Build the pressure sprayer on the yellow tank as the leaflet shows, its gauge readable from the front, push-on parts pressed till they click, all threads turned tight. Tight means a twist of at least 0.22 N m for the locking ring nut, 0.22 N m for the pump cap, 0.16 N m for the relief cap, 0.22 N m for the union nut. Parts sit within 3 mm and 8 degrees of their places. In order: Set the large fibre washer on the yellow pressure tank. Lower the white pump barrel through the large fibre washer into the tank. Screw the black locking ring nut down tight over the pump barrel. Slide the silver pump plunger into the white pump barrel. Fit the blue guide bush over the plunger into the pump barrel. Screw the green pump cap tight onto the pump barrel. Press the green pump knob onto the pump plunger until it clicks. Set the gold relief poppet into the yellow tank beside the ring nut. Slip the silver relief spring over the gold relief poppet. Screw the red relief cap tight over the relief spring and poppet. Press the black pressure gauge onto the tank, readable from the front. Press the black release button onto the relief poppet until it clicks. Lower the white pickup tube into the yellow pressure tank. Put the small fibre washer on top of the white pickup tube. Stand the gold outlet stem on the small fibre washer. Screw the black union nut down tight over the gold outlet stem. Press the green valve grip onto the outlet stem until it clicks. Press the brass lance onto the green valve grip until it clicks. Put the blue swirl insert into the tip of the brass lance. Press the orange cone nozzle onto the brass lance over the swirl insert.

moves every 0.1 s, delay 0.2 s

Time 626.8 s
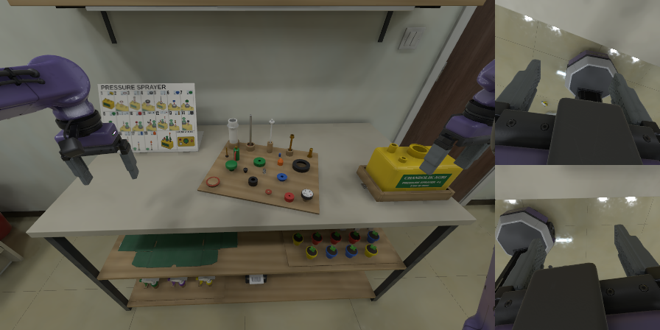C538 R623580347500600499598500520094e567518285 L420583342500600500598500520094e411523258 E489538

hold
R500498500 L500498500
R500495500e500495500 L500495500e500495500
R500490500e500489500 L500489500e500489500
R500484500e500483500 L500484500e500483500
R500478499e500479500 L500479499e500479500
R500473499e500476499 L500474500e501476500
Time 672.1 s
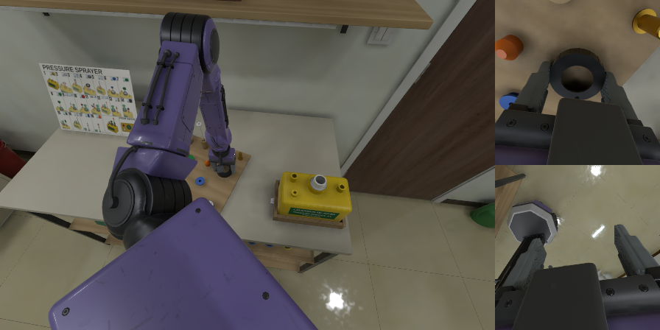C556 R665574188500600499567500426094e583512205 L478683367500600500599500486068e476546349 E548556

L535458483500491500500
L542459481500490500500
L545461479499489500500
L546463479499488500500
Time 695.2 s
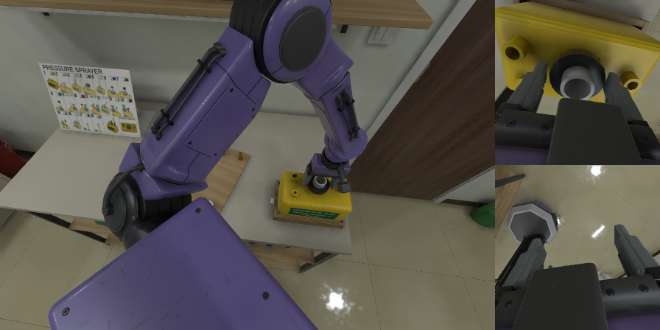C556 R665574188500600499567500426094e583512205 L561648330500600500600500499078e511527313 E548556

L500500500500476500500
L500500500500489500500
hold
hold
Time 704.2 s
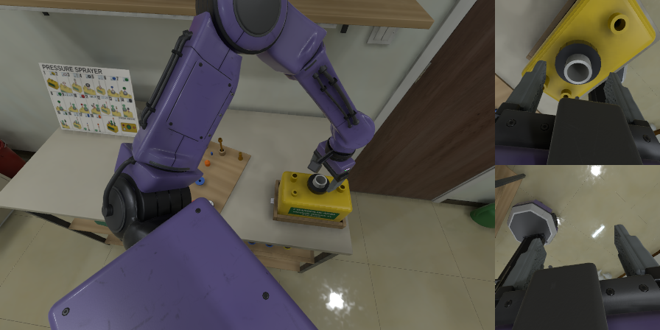C556 R665574188500600499567500426094e583512205 L561638331501600500543500410080e500525324 E548556

L481479508500495500460
L465478515500492500485
L451483521500489500500
L443490525499488501500
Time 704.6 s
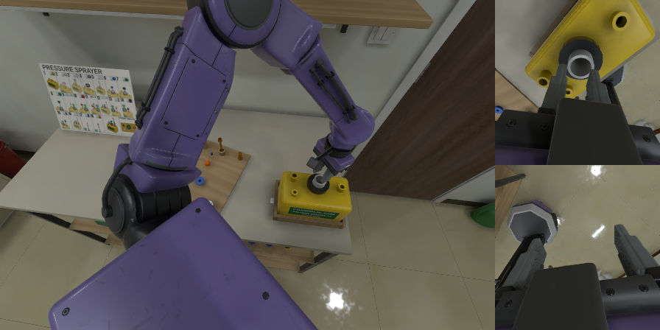C556 R665574188499600500567500426094e582512205 L558635332501600500545500410029e496523324 E548556

L440497526499486501500
L439501526500485501500e458491504
L439504526500484501500
L439505526500484501500
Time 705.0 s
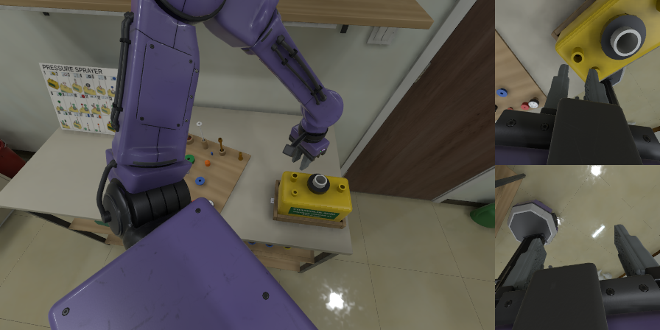C556 R665574188500600500567500426094e583512205 L540630340501600500557499418025e482517325 E548556

L439506527500482501500
L439506527500481501500
L440507528500480501500
L440507529500479501500e470501498
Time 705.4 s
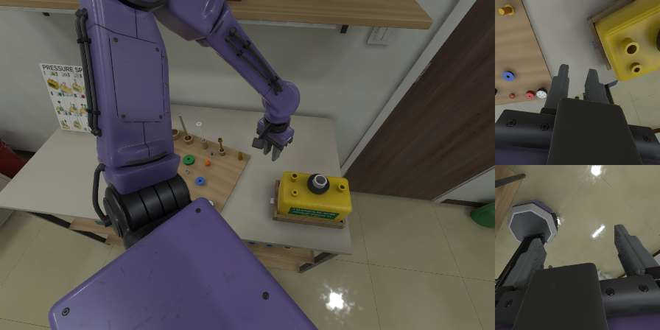C556 R665574188499600500567500426094e583512205 L519632349501600500572499431025e467515325 E548556

L441507531500479501500e471503499
L441506532500478501500e479503499
L442505534501478501500e492500498
L443503537501478501500e503499499
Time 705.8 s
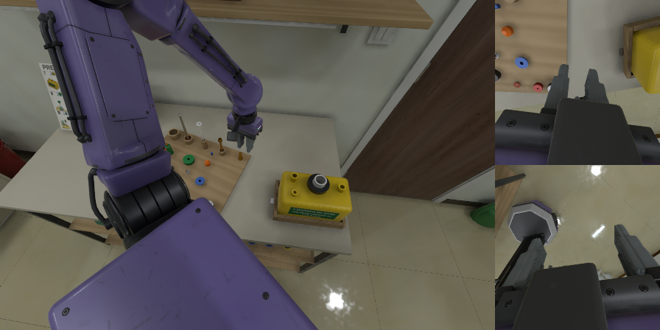C556 R665574188499600500567500426094e583512205 L498634359501600499587499451025e456515325 E548556

L445502539501479501500e508501503
L446500540500480501500e510504507
L447499541500481501500e510507512
L447498543500482501500e506511515
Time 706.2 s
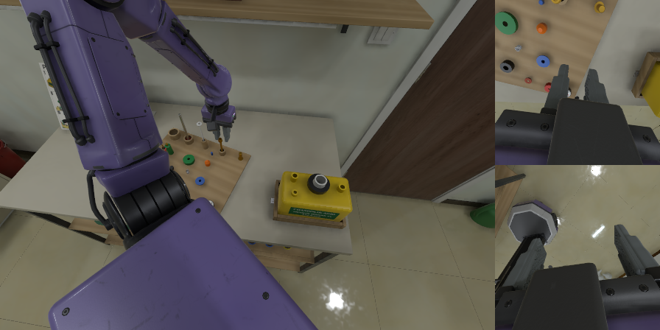C556 R665574188500600500567500426094e583512205 L478635372501600499597499476025e454515325 E548556

L448499543501483501500
L449499543501484501500
L450500543501486501500
L451500544500487501500
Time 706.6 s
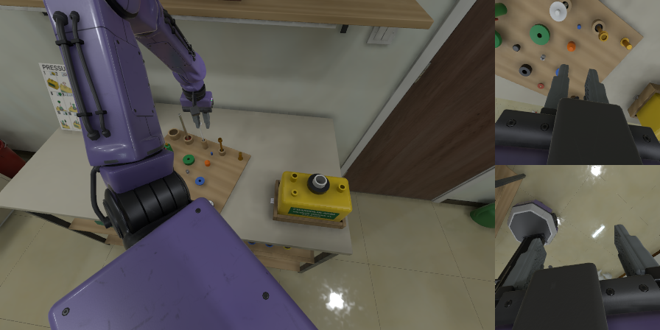C556 R665574188500600500567500426094e583512205 L460635387500600499600500498025e455519330 E548556

L455502541500488501500
L461504536500490500500
L470508528501492500500
L479511520501494500500
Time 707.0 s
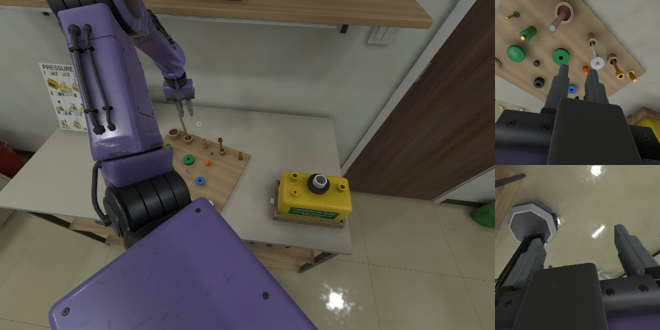C556 R665574188500600500567500426094e583512205 L442635402500600499599500515025e450528337 E548556

L487510512501496501500
L494506506
L498502502
hold
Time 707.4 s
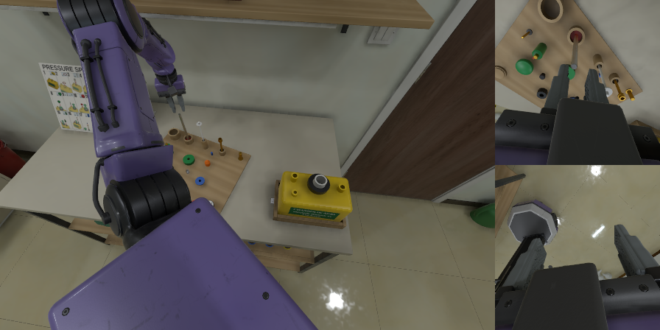C556 R665574188500600500567500426094e583512205 L433638410500600499597500523025e446536342 E548556

hold
hold
L500508498
L500517497
L500523496
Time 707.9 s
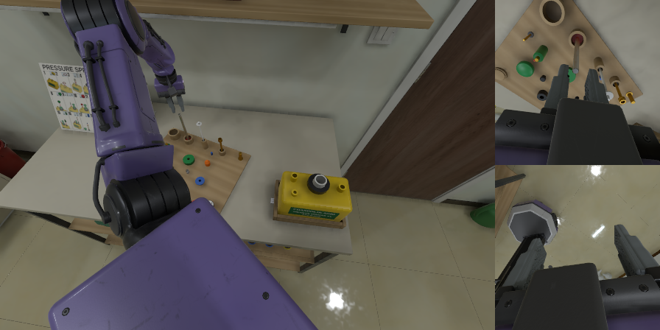C556 R665574188500600500567500426094e583512205 L433639411500600500597501524025e446537343 E548556

L499523498
L499521499
L499519499
L501512500
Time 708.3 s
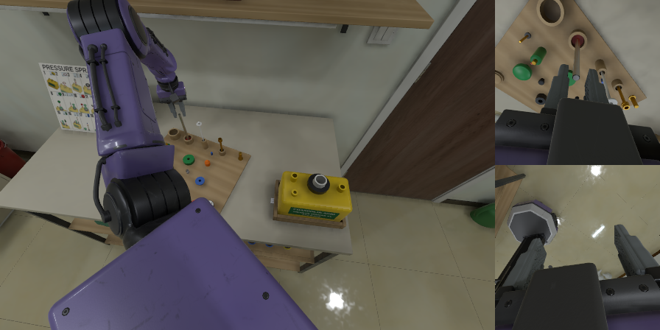C556 R665574188500600499567500426094e583512205 L433645410500600500597501524025e445540344 E548556

hold
hold
hold
L500499500500500500475
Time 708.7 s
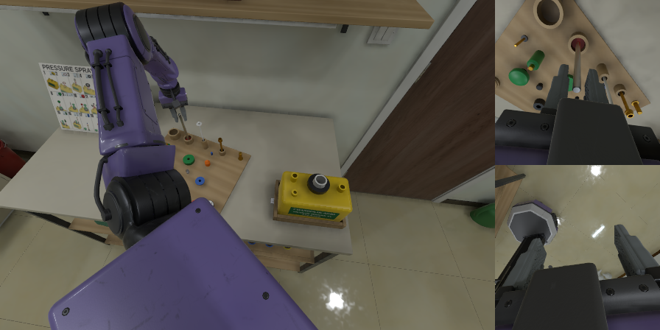C556 R665574188500600499567500426094e583512205 L433650410500600500597501524025e445543345 E548556

hold
hold
hold
L500497499
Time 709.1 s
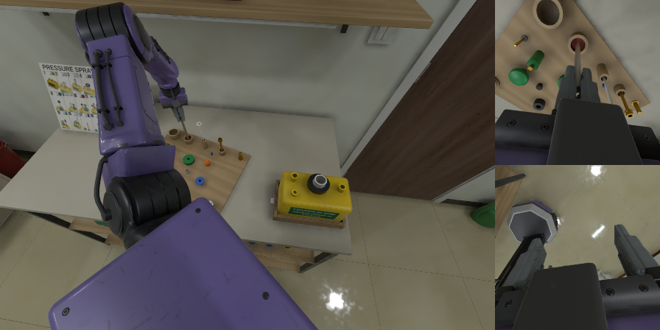C556 R665574188500600500567500426094e583512205 L433650410500600500597501524009e445543345 E548556

L500484499
L501470498500501500500
L504461492500503500500e500472484
L509461482500506500500e503466480
L518468468499508500500e516460477
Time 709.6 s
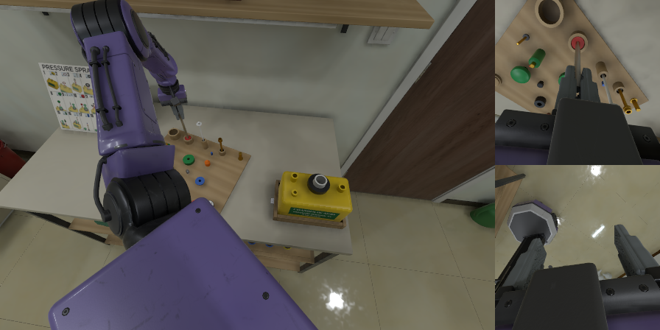C556 R665574188500600499567500426094e583512204 L433646410500600500597501523009e446540344 E548556

L527475457499510500500e530458475
L535482452499511500500e534460473
L540486452499512500500e536465471
L544488454499512500500e533470471
